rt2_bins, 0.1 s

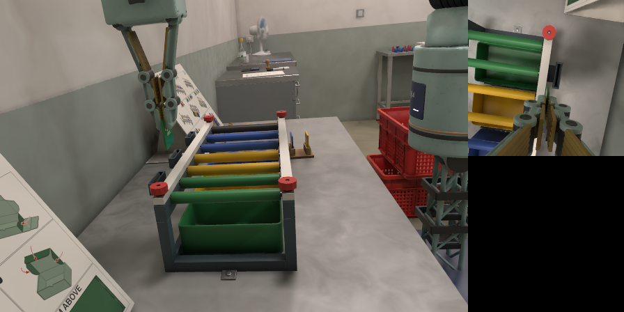R 808 664 235, -1 -2 -100, 100 1 -1, 3. Base. Camera 601 1302 372, 13 -94 -32, -99 -10 -9

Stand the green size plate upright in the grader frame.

0 132 138 122 128 128 128 255 128 128 128
